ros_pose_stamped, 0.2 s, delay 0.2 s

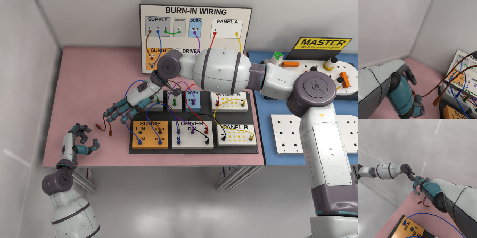R 659 146 248, -27 5 -96, 8 100 3, 35, tips 72 128 91, 38 177 120, 6 189 126. L 694 356 96, 36 -77 -53, -92 -37 -8, 19, tips 24 -31 134, 25 -85 136, 8 -55 93. Base. Camera 216 198 1201, 38 -18 -91, -28 -96 7
right_pose: {position: {x: 0.6588, y: 0.1459, z: 0.2480}, orientation: {x: -0.035, y: -0.990, z: -0.018, w: 0.136}}
right_gripper: {position: 0.0348}
right_thumb: {thumb_x: 0.0719, thumb_y: 0.1281, thumb_z: 0.0915}
right_index: {index_x: 0.0376, index_y: 0.1772, index_z: 0.1197}
right_middle: {middle_x: 0.0055, middle_y: 0.1894, middle_z: 0.1260}
left_pose: {position: {x: 0.6938, y: 0.3558, z: 0.0964}, orientation: {x: 0.716, y: -0.505, z: 0.418, w: 0.240}}
left_gripper: {position: 0.0188}
left_thumb: {thumb_x: 0.0242, thumb_y: -0.0307, thumb_z: 0.1336}
left_index: {index_x: 0.0252, index_y: -0.0853, index_z: 0.1355}
left_middle: {middle_x: 0.0082, middle_y: -0.0545, middle_z: 0.0930}
base: {forward: 0.0000, left: 0.0000, turn_left: 0.000}

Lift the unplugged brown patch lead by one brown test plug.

right_pose: {position: {x: 0.6589, y: 0.1458, z: 0.2486}, orientation: {x: -0.035, y: -0.990, z: -0.018, w: 0.135}}
right_gripper: {position: 0.0353}
right_thumb: {thumb_x: 0.0720, thumb_y: 0.1281, thumb_z: 0.0915}
right_index: {index_x: 0.0375, index_y: 0.1772, index_z: 0.1197}
right_middle: {middle_x: 0.0059, middle_y: 0.1897, middle_z: 0.1257}
left_pose: {position: {x: 0.6524, y: 0.3415, z: 0.1180}, orientation: {x: 0.766, y: -0.322, z: 0.479, w: 0.284}}
left_gripper: {position: 0.0190}
left_thumb: {thumb_x: 0.0242, thumb_y: -0.0309, thumb_z: 0.1337}
left_index: {index_x: 0.0253, index_y: -0.0847, index_z: 0.1354}
left_middle: {middle_x: 0.0081, middle_y: -0.0545, middle_z: 0.0931}
base: {forward: 0.0001, left: -0.0001, turn_left: 0.000}
